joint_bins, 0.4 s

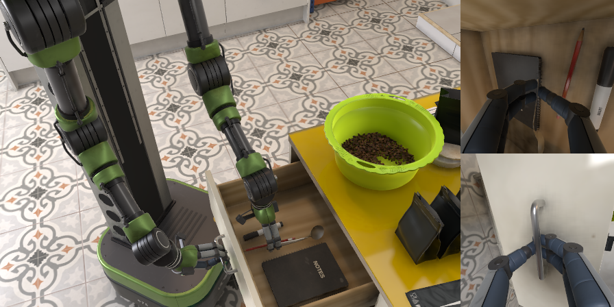R joints 26 -21 79 34 -53 -90, 360 -165 81, 65 66 -38, 27 26 93, 0, tips 0 -2 143, 12 2 144, -12 2 144. L joints -37 13 54 -6 -76 -8, 466 -56 52, 39 -32 -86, -56 66 -50, 0, tips 0 8 144, 12 -8 146, -12 -7 146. Torso joints 559. Camera 751 -702 1173, -37 59 -71, 88 46 -7

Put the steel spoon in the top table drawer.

128 128 128 128 128 128 0 128 128 128 128 128 128 128 128 128 128 137 104 127 143 130 0 128 128 128 128 128 128 128 128 128 128
